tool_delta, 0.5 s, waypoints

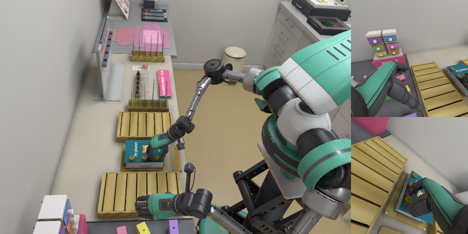R 3 966 828, 0 100 0, -100 0 -1, 15, tips 15 34 123, 24 63 125, 6 66 124, -9 40 59, -21 40 53. L 6 830 525, -10 83 55, 99 1 16, 96, tips 15 12 123, 21 -106 124, 4 -106 125, -13 -107 122, -28 -104 102. Base. Camera 1001, 6 65 75, 100 -9 0

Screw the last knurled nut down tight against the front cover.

R501502499499499609486t501505499i499496499m500497499r499501498l500501498 L500500500 B500500500
